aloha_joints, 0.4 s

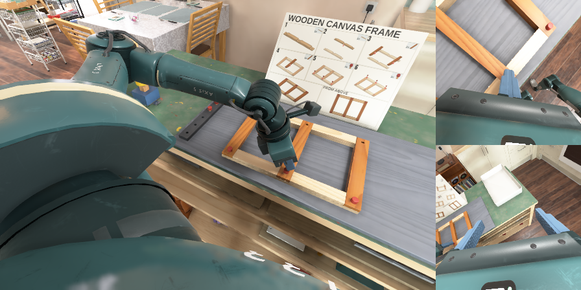R joints 23 102 27 125 -80 82 43, 376 -346 1287, 76 3 -65, -1 -100 -6, 110. L joints 79 68 -93 125 -109 56 20, 429 205 925, 34 -31 -89, -65 -76 1, 0. Torso joints 406. Base. Head 51 46. Camera 81 62 1336, 44 54 -72, 77 -64 0
[1.382, 1.184, -1.615, 2.173, -1.903, 0.975, 0.350, 0.00, 0.395, 1.787, 0.476, 2.183, -1.394, 1.435, 0.750, 1.00, 0.406, 0.000, 0.000, 0.000, 0.882, 0.799]

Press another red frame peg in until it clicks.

[1.346, 1.174, -1.630, 2.154, -1.941, 0.943, 0.354, 0.00, 0.387, 1.795, 0.476, 2.181, -1.393, 1.427, 0.750, 1.00, 0.406, 0.000, 0.000, 0.000, 0.882, 0.799]
